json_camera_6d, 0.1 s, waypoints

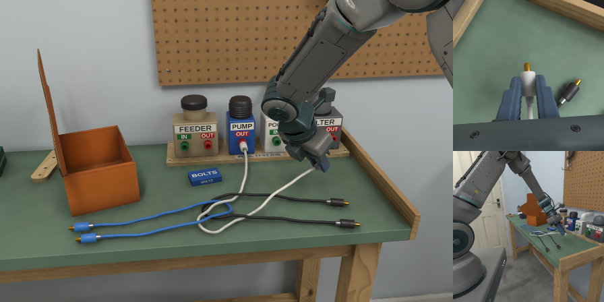R 208 28 885, 46 56 69, 61 37 -71, 16. Camera 1333, -1 -89 -46
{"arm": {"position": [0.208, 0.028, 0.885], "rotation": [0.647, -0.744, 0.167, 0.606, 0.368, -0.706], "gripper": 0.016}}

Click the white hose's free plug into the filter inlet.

{"arm": {"position": [0.211, 0.018, 0.890], "rotation": [0.599, -0.770, 0.219, 0.676, 0.340, -0.654], "gripper": 0.000}}
